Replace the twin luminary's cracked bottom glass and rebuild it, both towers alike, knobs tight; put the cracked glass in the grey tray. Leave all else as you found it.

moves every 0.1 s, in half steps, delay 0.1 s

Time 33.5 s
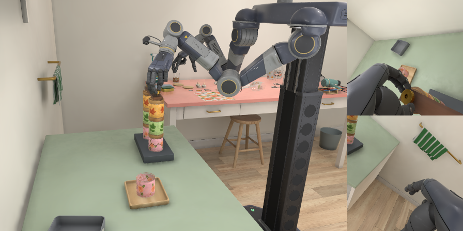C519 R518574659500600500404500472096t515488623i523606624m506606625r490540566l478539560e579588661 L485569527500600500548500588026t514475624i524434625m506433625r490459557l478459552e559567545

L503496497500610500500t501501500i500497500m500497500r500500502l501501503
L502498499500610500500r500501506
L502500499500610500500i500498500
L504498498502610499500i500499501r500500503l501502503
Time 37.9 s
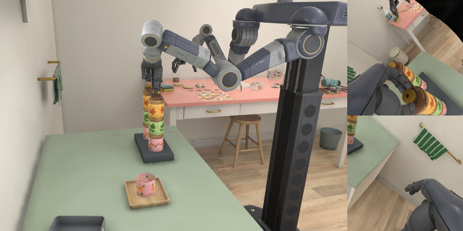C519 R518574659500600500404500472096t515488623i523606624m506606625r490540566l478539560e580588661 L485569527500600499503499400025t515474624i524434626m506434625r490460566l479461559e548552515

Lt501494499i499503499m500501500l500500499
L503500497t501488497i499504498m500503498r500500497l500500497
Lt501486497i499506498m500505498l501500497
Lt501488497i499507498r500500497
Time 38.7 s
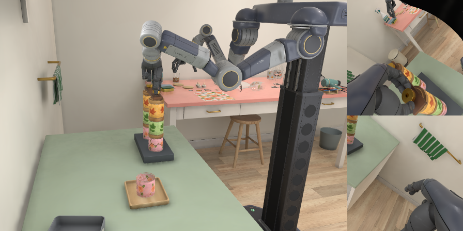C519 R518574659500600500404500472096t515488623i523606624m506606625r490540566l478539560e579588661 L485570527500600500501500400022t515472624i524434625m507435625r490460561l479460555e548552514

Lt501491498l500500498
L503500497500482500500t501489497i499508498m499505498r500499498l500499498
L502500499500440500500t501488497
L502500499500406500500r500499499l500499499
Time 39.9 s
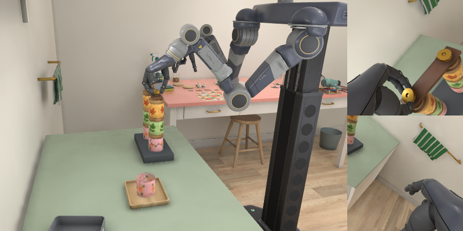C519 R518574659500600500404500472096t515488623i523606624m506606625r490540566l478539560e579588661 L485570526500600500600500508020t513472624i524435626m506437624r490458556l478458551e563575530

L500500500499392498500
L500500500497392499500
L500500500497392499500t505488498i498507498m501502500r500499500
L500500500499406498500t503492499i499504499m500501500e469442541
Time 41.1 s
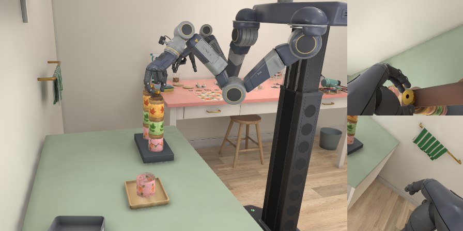C519 R518574659500600500404500472096t515488623i523606624m506606625r490540566l478539560e579588661 L485569527500600500585500552030t513477624i524431625m506432624r490458556l478458551e562573540

L502498499501610502500t502499501m500497501r500501504l500501503
L504500498501610502500t502494501i499506500m501503501r500502509l501502508
L504502498502610499500t501493501i499506500
L503502497502610499500t501495500i500506500
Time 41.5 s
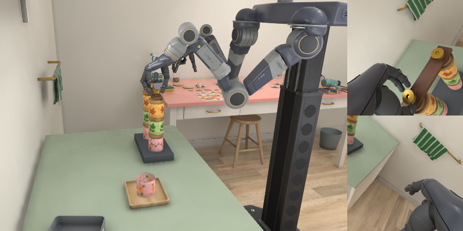C519 R518574659500600500404500472096t515488623i523606624m506606625r490540566l478539560e579588661 L485569527500600499596500472030t514476624i524430626m506431625r490459561l478460555e560572531

L501502497502612499500t501500500i500502500m500505500
L502502499502578499500t500494498i500503499m500501499
L504500498502496499500t499489497i499504499m499502499r500499498l500500498
L506500500502428499500t500487497i499506498m500502499r500500497
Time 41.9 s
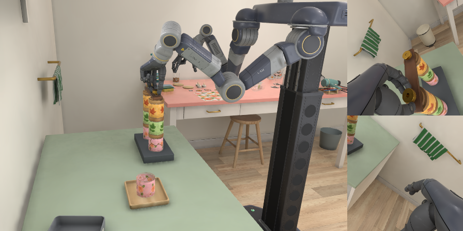C519 R518574659500600500404500472096t515488623i523606624m506606625r490540566l478539560e579588661 L485570526500600500552500415023t516474625i524435626m507436625r490460566l479461560e553563521

L504498500500404500500t500490498i499505499r500500497l501500497
L503498501500400500500t502490498i499506499m500503499r500500497
L503500501500398500500t504489497i499507498m500504498r500500497l501500498
L503500501500398500500t504488497m500505498r500500497l500500498
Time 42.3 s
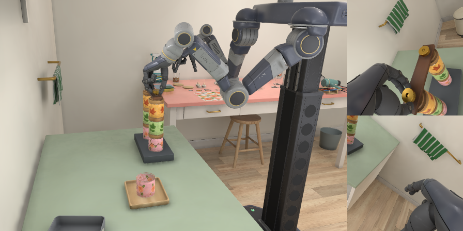C519 R518574659500600500404500472096t515488623i523606624m506606625r490540566l478539560e579588661 L485570526500600500592500461021t513472624i524435626m506436625r490460562l479461557e560572528

L501498502500398500500r500500497l500500498
L501498502500398500500l500500498
L501498502500398500500t504487497m499503499r500499497l500499498
L500498500498412501500t503492498i499504499m500502499r500500499l500500499
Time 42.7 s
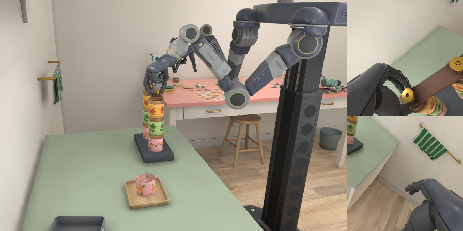C519 R518574659500600500404500472096t515488623i523606624m506606625r490540566l478539560e579588661 L485570526500600501593500535021t513472624i524436625m507436624r490460559l479460554e563574536

L500498500498446501500t500499500i500501500m500501500r500500501l500500501
L500498500500492500500t500501500i500499500m501499500
L500496500500548500500t501502500i500497500m500497500
L502496499500586500500t501503500i500496500m500496500
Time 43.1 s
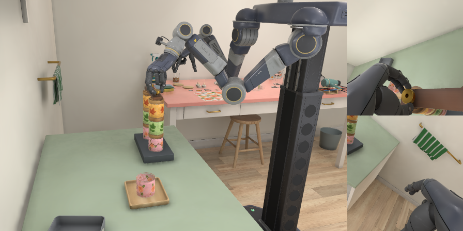C519 R518574659500600500404500472096t515488623i523606624m506606625r490540566l478539560e579588661 L485570526500600500573500568023t512474624i524435625m506436625r491460559l479460554e562572540

L503494497500600500500t501504500i500495500m500495500r500500501l500500501
L503494497500604500500t501503500i500496500r500500502l501501502
L504496498500604500500t502501500l501501503e484488468
L502498499500604500500m500499501r500500502
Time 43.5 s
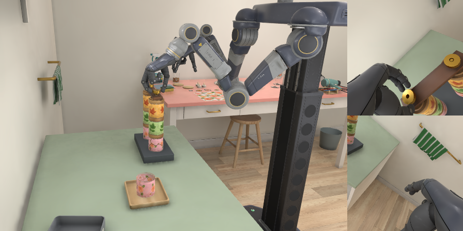C519 R518574659500600500404500472096t515488623i523606624m506606625r490540566l478539560e579588661 L485569527500600500600500503032t513478624i524430625m507430625r491460561l479460555e562574533

L502498499502604499500r500500502l500500502
L503500497502604499500l500500502
L503502497503604501500r500500502
L504502498503600501500t501495500i500505500m500506500r499500503l500500502
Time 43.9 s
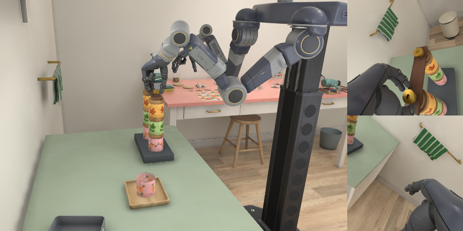C519 R518574659500600500404500472096t515488623i523606624m506606625r490540566l478539560e579588661 L485569527501600499573499431033t514478624i524429625m507429626r491460563l479461558e556567524

L504502498501594502500
L504500498500584500500t500495500i500505500m500506500
L504500498500554500500t500496500i500505500m500502500e482452473
Lt500498500i499501500m500502499
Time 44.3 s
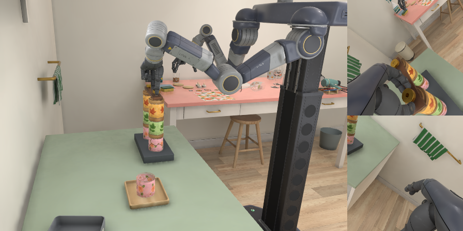C519 R518574659500600500404500472096t515488623i523606624m506606625r490540566l478539560e579588661 L485570527501600500510500401025t515474624i524433626m507434626r490460566l479461560e548553516

Lt500493498i499503499m500504498r500499498l500500498
Lt501488496i499505498m499506497r500500497l501500497
L504500498500494500500t501488496i499506498
L502500499500458500500t501487497m500507498r500500497l501499497
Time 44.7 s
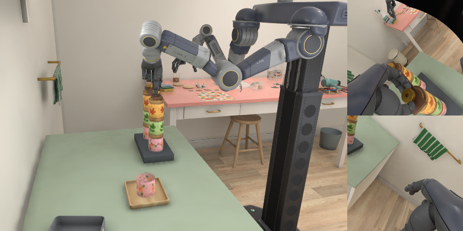C519 R518574659500600500404500472096t515488623i523606624m506606625r490540566l478539560e580588661 L485570526500600500502500400023t515473624i524434625m506435625r490460564l479461558e548551514

L502498499500416500500i499506499m500507498r500500497
L504498498500396500500t500488497l500500498
L502500499500392500500r500499497l500500498
L502500499500392500500
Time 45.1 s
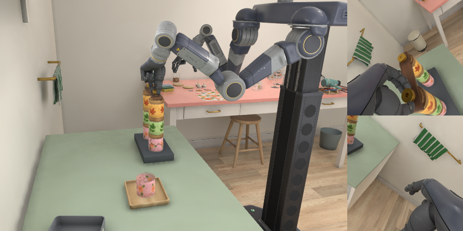C519 R518574659500600500404500472096t515488623i523606624m506606625r490540566l478539560e579588661 L485570526501600500551500414022t515472624i524435625m506435625r490460561l479460555e554564518

L502500499500392500500r500499497l500499498
L502500499500392500500
L502500499500392500500
L502498499500392500500t501487497r500499498l500499498e509504546
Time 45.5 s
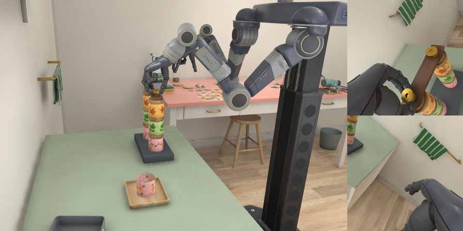C519 R518574659500600500404500472096t515488623i523606624m506606625r490540566l478539560e579588661 L485570526500600500598500480022t515473624i524435625m506436625r490459558l478460553e562574526

L502496499499392498500
L500496500497392499500
L500496500497396499500
L502494499498432501500
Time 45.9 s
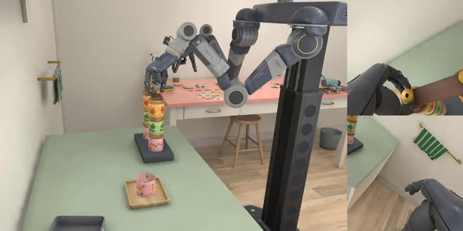C519 R518574659500600500404500472096t515488623i523606624m506606625r490540566l478539560e579588661 L485569527500600500582500558022t515473624i523436625m506436625r490458556l478459551e562573536

hold
hold
hold
R499496487t500503501i500494501m500497500 L501488497
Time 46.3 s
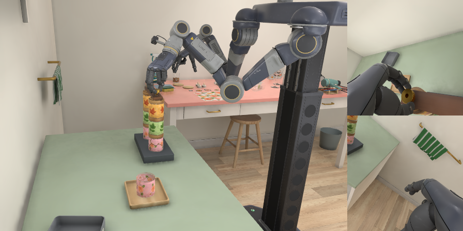C519 R518574659500600500404500472096t515488623i523606624m506606625r490540566l478539560e579588661 L485569527499600500561501579022t515473624i523436625m506436625r490458556l478459551e560570539

R494494474t500511501i500485501m500488500 L503476497
R484490450500498500500t500512501i501486501m500488500e482494510 L508474488502502499500
R474486428500496500500t500513500i501489500m500488500e480484524 L519482477502506499500
R468482414501496502500t500511500i500489500m500488500e474470541 L531500459500510500500
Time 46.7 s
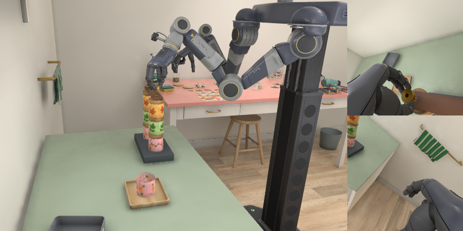C519 R516573654501600500404500472082t515497625i523592626m506596625r490540566l478539560e577588662 L486565526500600500562500579022t515473624i523436625m506436625r490458556l478459551e558568539

R466480404501496502500t500513500i500489500m500488500e463456552 L543518443502514499500
R466480397498496501500t500513500i500489500m500488500e448442557 L554532432502518499500
R464480398498496501500t500510500i500495500m500494500e432432550 L557540424502522499500
R465482400498496501500t500503500i500497500m500495500e416440522 L554554427502524499500
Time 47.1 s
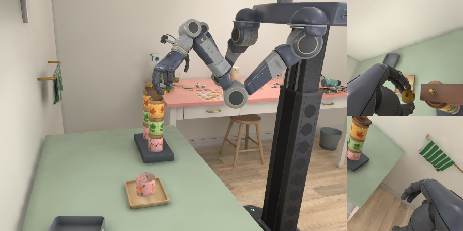C519 R508569633501600500405501469053t515513624i524579626m506582625r490540566l478539560e569578673 L494568514500600501569499572022t515473624i523436625m506436625r490458556l478459551e563575533

R464480398498496501500t500502500m500496500 L550564433502524499500
R462480399499496503500t500509499i499493499m500494499r500500499l500500499 L543576443500522500500
R463480401499496503500t500502500i500499500m500498500r499500500l501500500 L536586452501522502500
R465480400500496500500i500501500r499500500 L532592458503522501500
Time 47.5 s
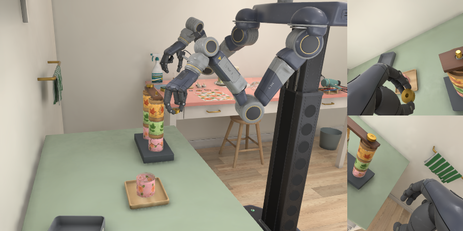C519 R499565611500600500406500466041t515519624i524574625m506575625r490540566l478539560e548566672 L504582500501600502581499558022t515473624i523435625m506436625r490458556l478459551e577587526

R465480400500496500500r500500501e418456443 L532592458502520499500
R465480400499494503500e430456441 L531592459502520499500
R465482400t500499500 L531592461503522501500
R465482402498496501500 L531592461501522502500
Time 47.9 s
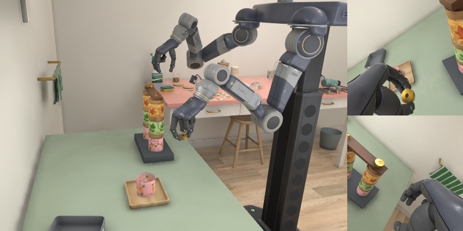C519 R492562592501600500407501463041t515519624i524575626m506575625r490540566l479539560e530557660 L510600492501600503589498546022t515473624i523435625m506436625r490458556l478459551e594594524

R464480403500496500500r500500499 L529590462501520502500
R464480404501496502500 L525580468501518502500
R467484410499496503500e469464431 L522570476500514500500
R474496428498496501500e480474448 L514558488500508500500
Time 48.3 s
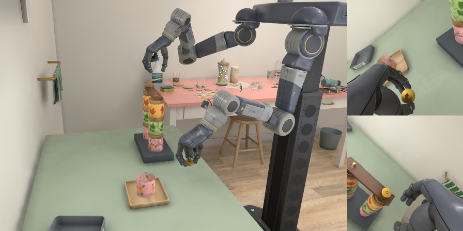C519 R482557567501600501408501460042t515518624i524575626m506575625r490540566l479539560e519548642 L517623483501600504596498530022t515473624i523435625m506436625r490458556l478459551e605597524

R481508449 L505544496
R491516473 L503530501
R497520493 L501516502
R501516502 L501506502
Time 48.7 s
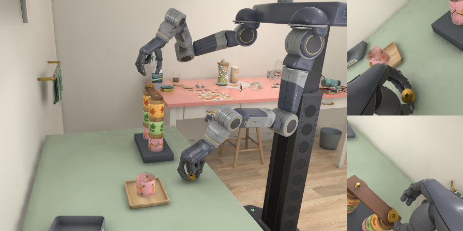C519 R478559555501600500409501458042t515518624i524575626m506575625r490540566l479539560e516545633 L518634481501600504597498526022t515473624i523435625m506436625r490458556l478459551e608597524

hold
R503500501
hold
hold
hold
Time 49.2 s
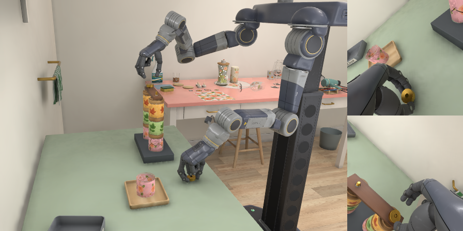C519 R478561555500600500409500458042t515518624i524575626m506575625r490540566l479539560e516547634 L518634481501600504596498526022t515473624i523436625m506436625r490458556l478459551e608597524

R502498504
hold
R501498502
hold
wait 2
